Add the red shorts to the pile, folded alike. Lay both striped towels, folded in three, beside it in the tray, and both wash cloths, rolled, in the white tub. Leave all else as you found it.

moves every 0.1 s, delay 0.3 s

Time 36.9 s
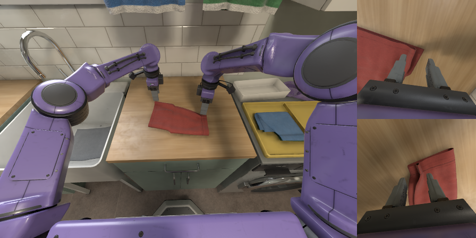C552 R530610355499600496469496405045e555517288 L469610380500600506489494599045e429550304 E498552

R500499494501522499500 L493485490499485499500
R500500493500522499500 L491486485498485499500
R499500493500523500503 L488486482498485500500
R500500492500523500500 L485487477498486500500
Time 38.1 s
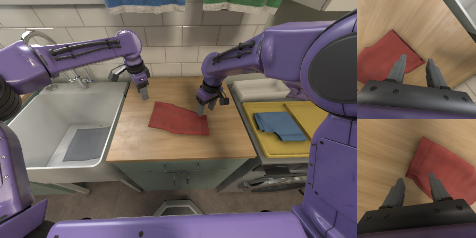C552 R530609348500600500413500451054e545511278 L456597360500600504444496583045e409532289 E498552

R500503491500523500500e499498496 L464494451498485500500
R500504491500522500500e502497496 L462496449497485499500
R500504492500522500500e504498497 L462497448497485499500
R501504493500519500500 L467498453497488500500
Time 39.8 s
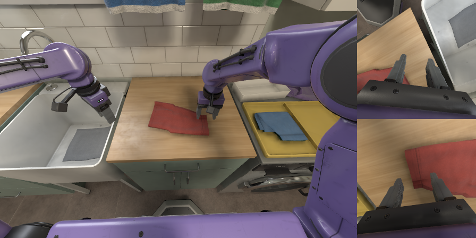C552 R530612343500600500400500503061e544509275 L432593327500600500420500560045e383529259 E498552

R492528505500504500500
R494529504
R497525502
R499521500
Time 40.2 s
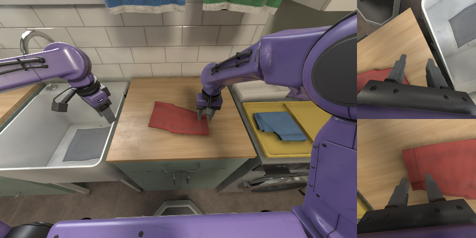C552 R528618344500600500400500505039e544512279 L432593327500600500420500560045e383529259 E498552

R500517499500501500497
R500512500500500500497
R500508500
hold
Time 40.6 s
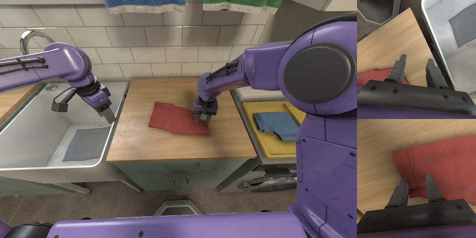C552 R527625344500600500400500507038e542516283 L432593327500600500420500560045e383529259 E498552

hold
R500502500
hold
hold
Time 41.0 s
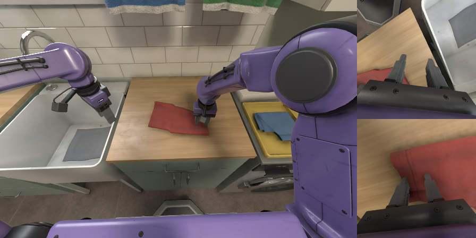C552 R527628344500600500400500507036e542516284 L432593327500600500420500560045e383529259 E498552

R500502500500500500495
hold
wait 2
R500502500500500501494
hold
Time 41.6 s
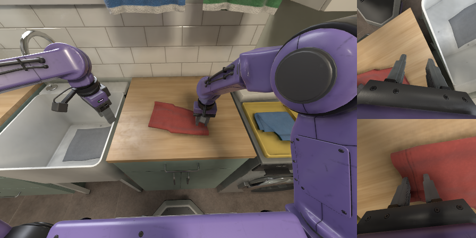C552 R527628345501600500400501507031e542516284 L432593327500600500420500560045e383529259 E498552

hold
hold
R500502500500500500495
hold
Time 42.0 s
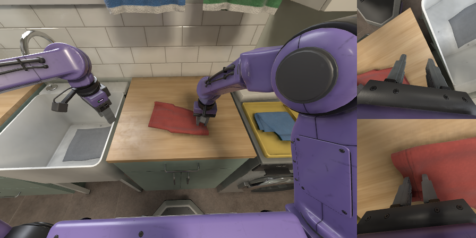C552 R527628345500600500400500507026e542516284 L432593327500600500420500560045e383529259 E498552

R500502500500500500494
hold
R500502500499500500495
hold
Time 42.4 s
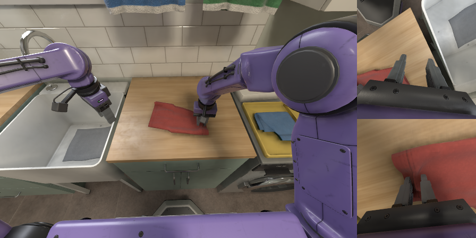C552 R527627345500600501400500507016e542516284 L432593327500600500420500560045e383529259 E498552

hold
hold
hold
R500503500500500500494
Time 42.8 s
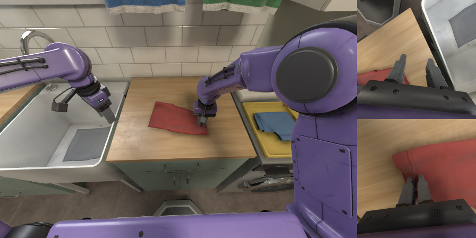C552 R527627345500600500400500507012e542516284 L432593327500600500420500560045e383529259 E498552

R500503500500500500494
R500503499
hold
hold
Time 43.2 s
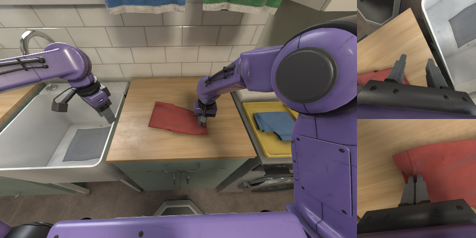C552 R527627345500600500400500507006e542516284 L432593327500600500420500560045e383529259 E498552

R500503499500500500490
hold
hold
hold
R501504499499500500500
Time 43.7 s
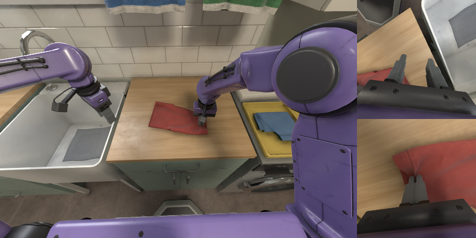C552 R527627345500600501400500507003e542516284 L432593327500600500420500560045e383529259 E498552

hold
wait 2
R502504498499500500512
hold
hold
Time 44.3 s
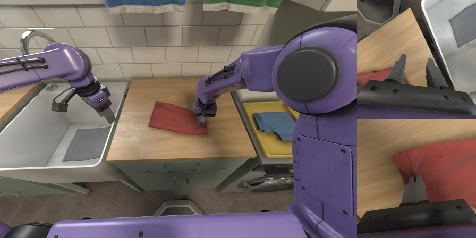C552 R527627345500600501400500507003e542516284 L432593327500600500420500560045e383529259 E498552

hold
R501502500500500500507
hold
hold
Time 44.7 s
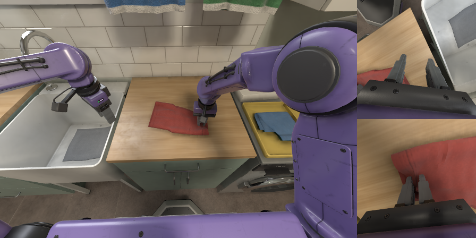C552 R527627345500600500400500507015e543516284 L432593327500600500420500560045e383529259 E498552

hold
R501503500500500500508
hold
hold
hold
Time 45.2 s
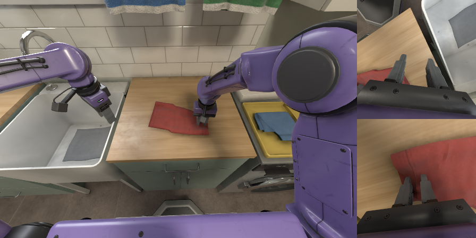C552 R527627345500600500400500507029e542516284 L432593327500600500420500560045e383529259 E498552

R501502500499500500508
hold
hold
R501502499500500500500
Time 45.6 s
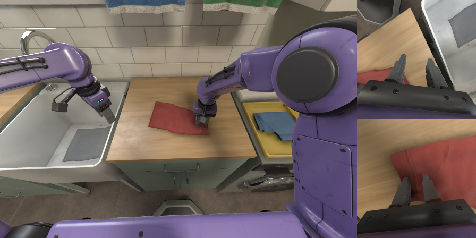C552 R527628345500600500400500507036e542516284 L432593327500600500420500560045e383529259 E498552

hold
hold
hold
R501496500
R501489500500500500506
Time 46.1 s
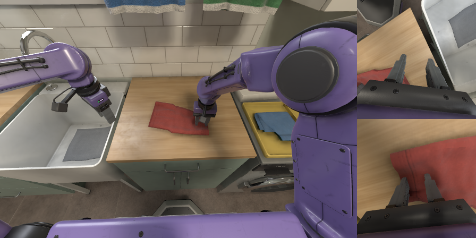C552 R527628345500600500400500507036e542516284 L432593327500600500420500560045e383529259 E498552

R501486500500500502500
R502486499500500504508
R506492499500500508500
R509498499500500509500
R509501500501500507500
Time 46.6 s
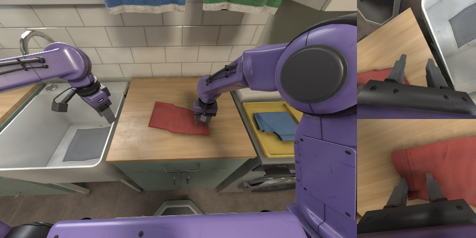C552 R527624344498600500400498507051e544514282 L432593327500600500420500560045e383529259 E498552

hold
hold
hold
R499500499
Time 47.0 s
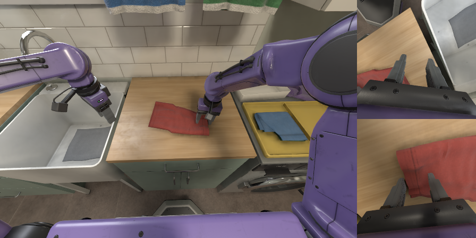C552 R530624344490600501401490507051e551513282 L432593327500600500420500560045e382529259 E498552

hold
R500502500
R500504500
R500507500
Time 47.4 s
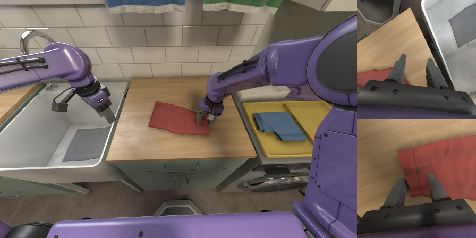C552 R530623344490599501401490507051e551513282 L432593327500600500420500560045e383529259 E498552

R500511500
R501512500
R501512500
R500508500
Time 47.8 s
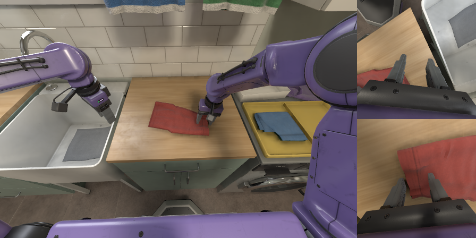C552 R530625344490599501401490507051e551514283 L432593327500600500420500560045e383529259 E498552

hold
hold
hold
R499502500499500501495
